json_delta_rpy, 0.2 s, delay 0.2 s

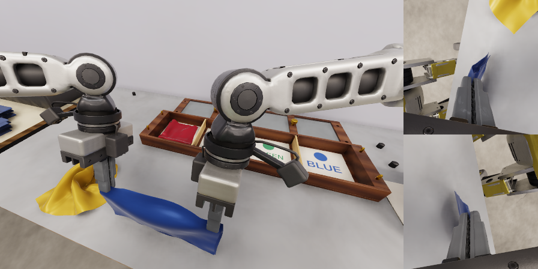R 236 -21 145, -34 11 -93, -89 29 36, 2. L 308 194 144, -34 11 -93, 89 -29 -36, 2. Base. Head 0 40. Camera 125 0 429, 77 0 -64, 0 -100 0

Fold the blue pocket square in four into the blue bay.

{"right": {"position": {"x": -1.8, "y": 0.3, "z": -0.2}, "rotation": {"roll": 0.4, "pitch": 0.3, "yaw": 0.0}, "grip": 0.00}, "left": {"position": {"x": -2.1, "y": 1.2, "z": 0.5}, "grip": 0.00}}
